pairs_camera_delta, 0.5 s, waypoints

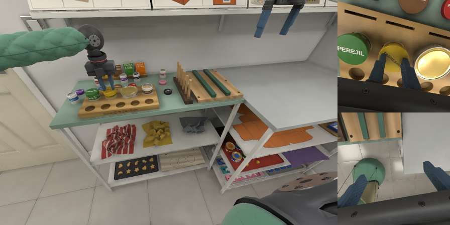R 357 -278 448, 0 75 66, 94 -22 25, 110. L -290 -120 620, 0 74 67, 98 -14 16, 29. Base. Camera 400, 0 -75 -67

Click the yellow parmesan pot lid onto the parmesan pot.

R: position x=-1 y=-1 z=+2 | L: position x=-2 y=-17 z=-5 rotation rx=-0.3 ry=+0.2 rz=+0.2 | base forward=+0 left=+0 turn_left=+0.0
